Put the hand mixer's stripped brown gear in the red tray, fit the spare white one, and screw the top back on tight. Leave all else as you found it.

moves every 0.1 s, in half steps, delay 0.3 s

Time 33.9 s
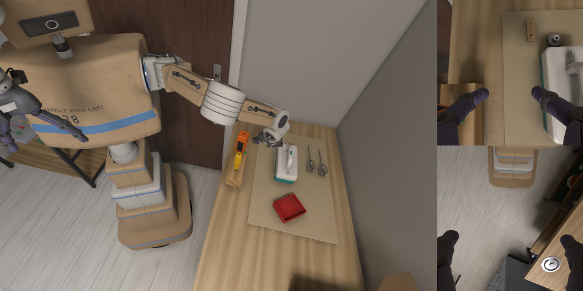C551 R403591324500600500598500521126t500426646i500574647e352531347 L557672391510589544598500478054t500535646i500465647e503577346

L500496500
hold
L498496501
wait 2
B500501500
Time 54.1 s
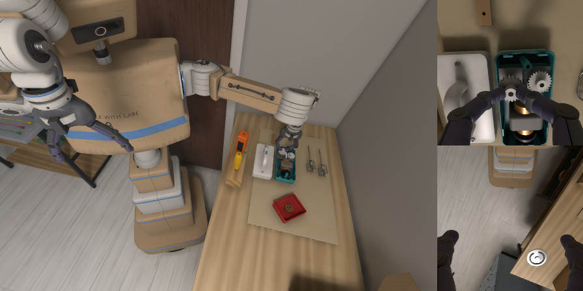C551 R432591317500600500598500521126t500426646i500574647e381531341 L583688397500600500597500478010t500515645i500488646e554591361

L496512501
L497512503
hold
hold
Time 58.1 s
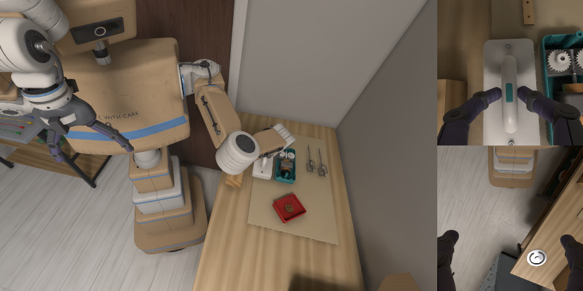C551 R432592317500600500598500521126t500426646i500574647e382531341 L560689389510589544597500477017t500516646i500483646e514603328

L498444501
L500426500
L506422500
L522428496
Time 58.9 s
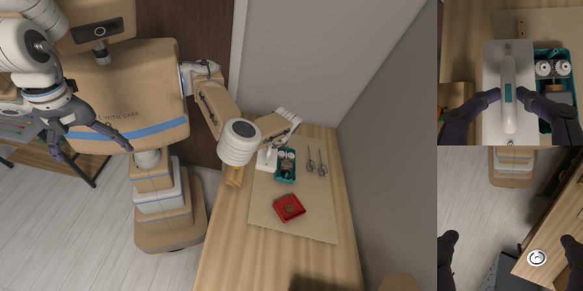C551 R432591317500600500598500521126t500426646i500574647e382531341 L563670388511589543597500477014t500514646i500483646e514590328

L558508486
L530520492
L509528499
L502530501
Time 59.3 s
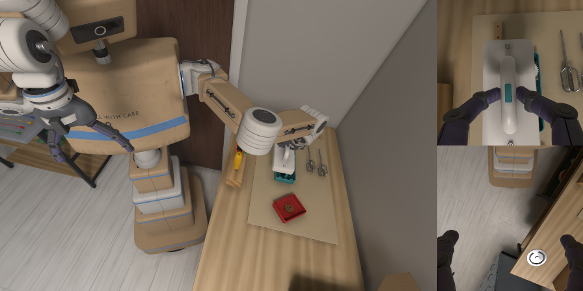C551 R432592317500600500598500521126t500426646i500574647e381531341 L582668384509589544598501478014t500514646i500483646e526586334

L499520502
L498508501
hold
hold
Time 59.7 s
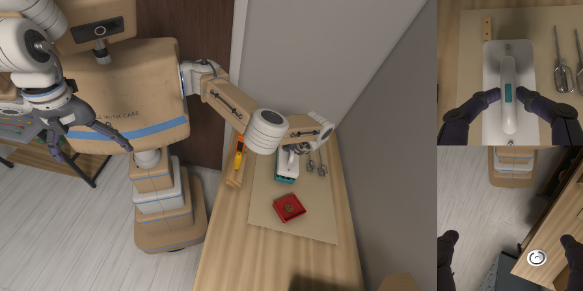C551 R432591317500600500598500521126t500426646i500574647e381531341 L586674383510589544598500478014t500514646i500483646e530590336

hold
L498502501
L499506502
L499506502
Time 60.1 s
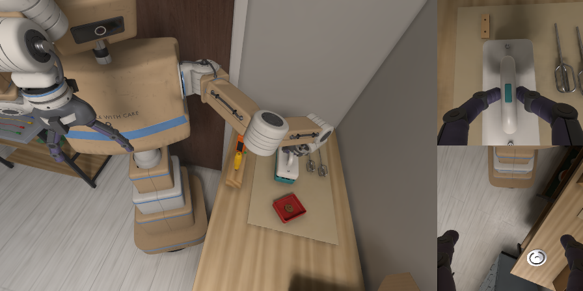C551 R432591317500600500598500521126t500426646i500574647e381531341 L586676383510589544598500478014t500514646i500483646e530591336

L498506501
hold
hold
hold
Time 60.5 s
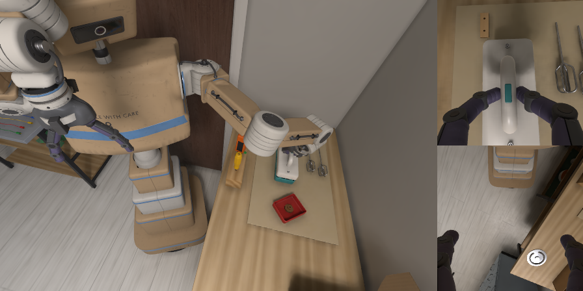C551 R432591317500600500598500521126t500426646i500574647e381531341 L586678383510589544598500478014t500514646i500483646e531592336

L497498503
L495502503
L495504503
L498502501
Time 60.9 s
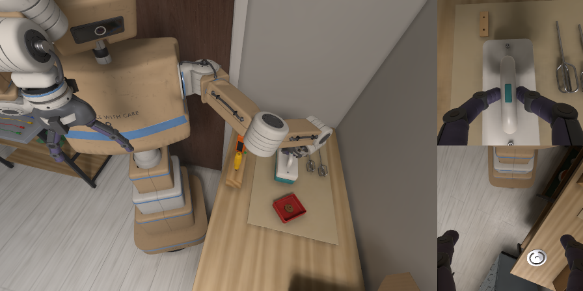C551 R432591317500600500598500521126t500426646i500574647e381531341 L586678383510589544598500478014t500514646i500483646e531593336

L498500501
hold
hold
Lt500493497i500511496
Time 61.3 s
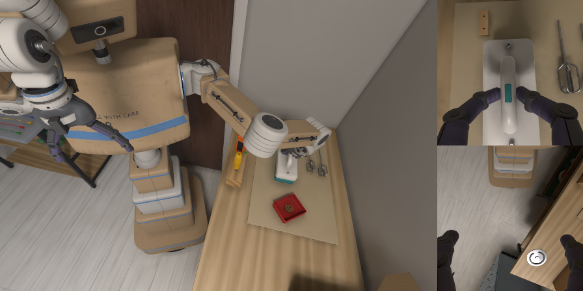C551 R432591317500600500598500521126t500426646i500574647e381531341 L586680383510589544598500478014t500514646i500483646e531594336

L498496501t500499500i500501500
Lt500502500i500498500
Lt500504500i500496500
L498494501t500513500i500490500
L498490501t500526500i500476500
L497474503t500532500i500468500
L497458503i500476500
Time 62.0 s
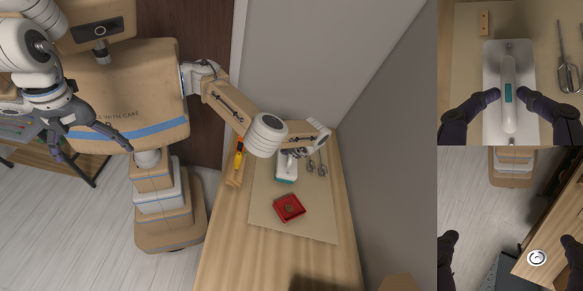C551 R432591317500600500598500521126t500426646i500574647e381531341 L586680383510589544598500478021t500517646i500480646e531594336

L489452507490498505500i500487500
L478454516478496512500
L462470530458494523500
L449484539443492531500
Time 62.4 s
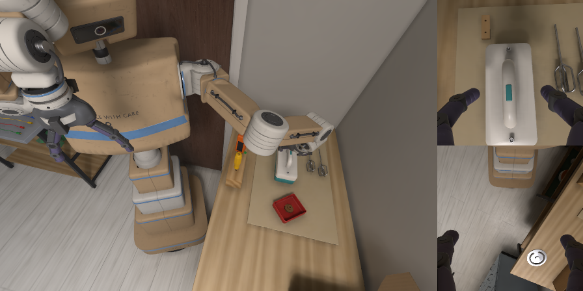C551 R432591317500600500598500521126t500426646i500574647e381531341 L586674383510590543598500478082t500549646i500451647e530591336

L443490543435490535500e602438640
L442490545430490537500e599440683
L446492540436492533500e573460692
L447494536443492531500e549490682
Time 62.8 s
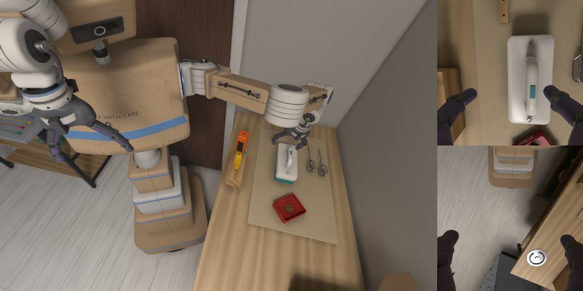C551 R432591317500600500598500521126t500426646i500574647e381531341 L577669389491599510598511481085t500551646i500449647e542578348

L459496525459494523500e526510635
L473500515474496515500e511518587
L486498506488498507500e505514545
hold
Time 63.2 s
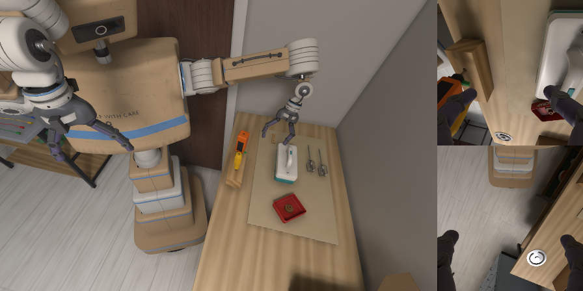C551 R432591318500600500598500521126t500426646i500574647e381531341 L566667396469588465594525479085t500551646i500449647e558569387

hold
L498498501500500500500
B500499500
B497492501
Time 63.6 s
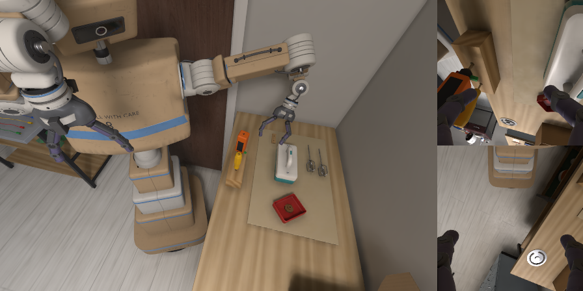C551 R432592317500600500598500521126t500426646i500574647e381531341 L563667397465584457593528478085t500551646i500449647e559571398

B491479501
B485466502
B482457503
B482455503
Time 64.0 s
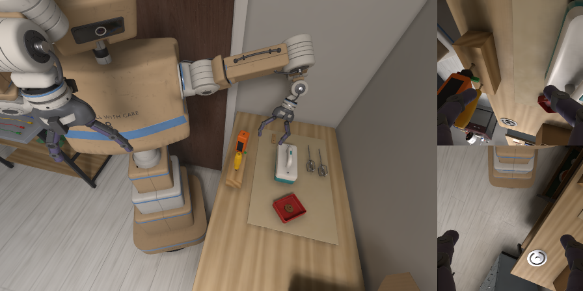C551 R432592317500600500598500521126t500426646i500574647e380531341 L562668397465583457593528478085t500551646i500449647e558572398

B483458503
B486468502
B492482501
hold
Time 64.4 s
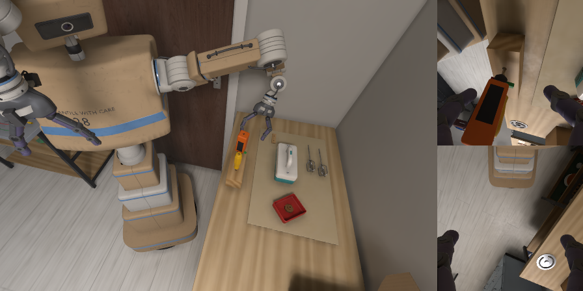C551 R409591322500600500598500522126t500426646i500574647e361531344 L540667402466584457594527479085t500551646i500449647e540571402

hold
hold
hold
hold
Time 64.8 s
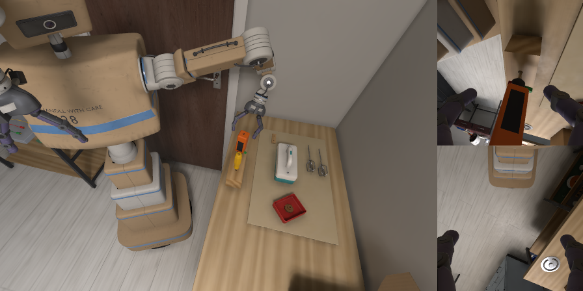C551 R403592323500600500597500522126t500426646i500574647e353532346 L534667404466583457594528479085t500551646i500449647e530572405

hold
hold
hold
hold
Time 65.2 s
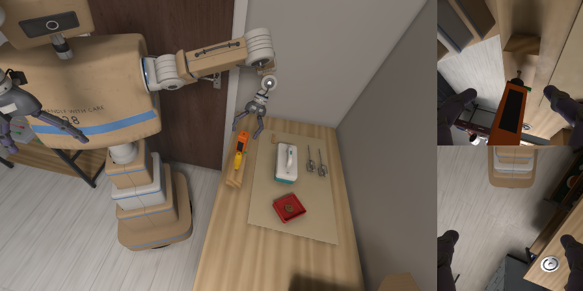C551 R403591323500600500597500522126t500426646i500574647e352531346 L534667404466584457594528479085t500551646i500449647e530571405

hold
L496506486500508500500t500486500i500511500
L496516472500518500500e499498496
L498524458498528499500i500511500
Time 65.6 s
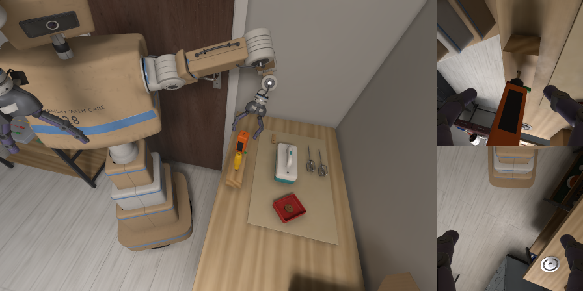C551 R404592323500600500597500522126t500426646i500574647e353531346 L534668404466583457594528479085t500551646i500449647e530572405

L497528449498530499500t500495500i500512500
L491528455501522498500t500499500i500508500
L488524465501514498500t500496499i500506499
L485520473t500496500i500504500
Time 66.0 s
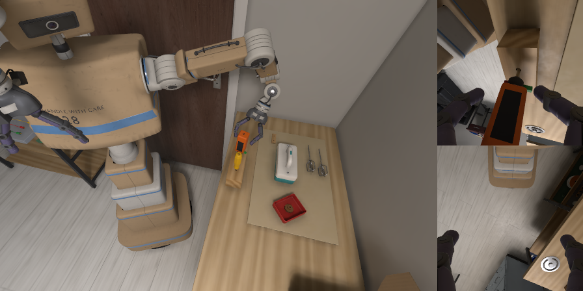C551 R404592323500600500597500522126t500426646i500574647e353531346 L533672397459583462589528465061t500538646i500460647e530572403

L487516481t500495500i500501500
L490508491t500499500
L492500498t500495499i500509498
L493496502t500489498i500519496
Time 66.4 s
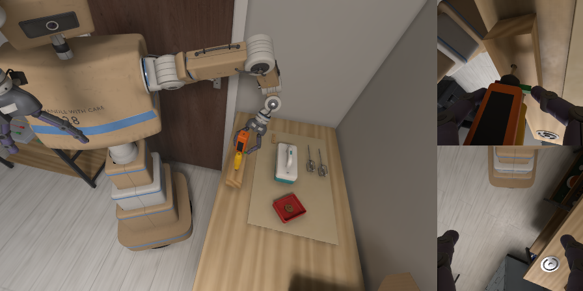C551 R404591323500600500597500522126t500426646i500574647e353531346 L531678389456583466586528457052t500534646i500466647e530574398

L493496504t500485496i500525493
Li500522494
Lt500489498i500518496
Lt500493499i500513497
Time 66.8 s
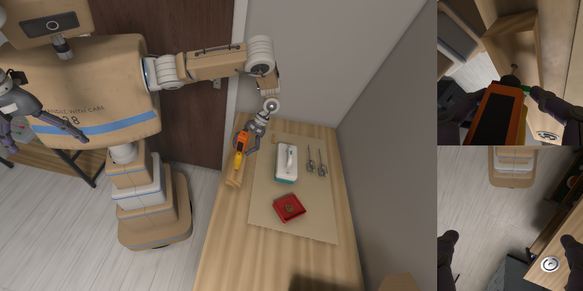C551 R404591323500600500597500522126t500426646i500574647e353531346 L530679389456583466586527457047t500532646i500469646e530574397

Lt500496500i500509499
L498496501t500498500i500506499
Lt500499500i500503500
L498494501t500501500i500499500
Lt500503500i500497500
L498494501499500498500t500505499i500496499
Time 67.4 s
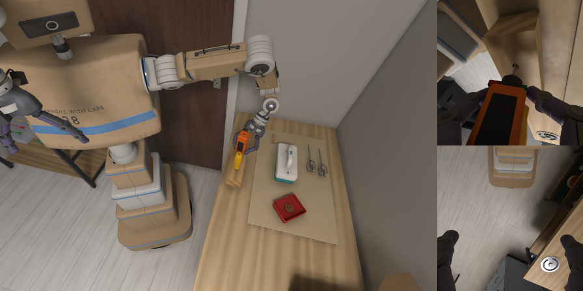C551 R404592323500600500597500522126t500426646i500574647e353531346 L530679389456583466586527457040t500528645i500472646e530574397

L496482505498500487500t500506500i500494499
L495468509498502472500t500505500i500495500
L494458506506504458500
L494458505519504451500t500502501
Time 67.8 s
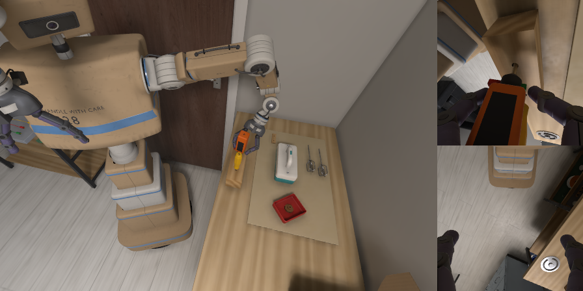C551 R404591323500600500597500522126t500426646i500574647e353531346 L530678389458584465587525457047t500532645i500468646e530573397

L493470496538504459500
L490484491553502470500
L488494490546500480500
L492496493531502487500
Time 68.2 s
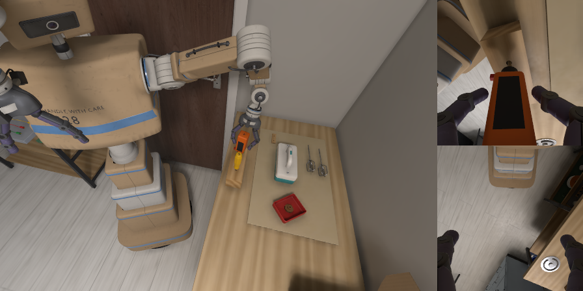C551 R403591323500600500597500522126t500426646i500574647e353531346 L530671390486596475590502456055t500536646i500464646e523562383

L496496499514502494500
L497496503504500499500
hold
hold
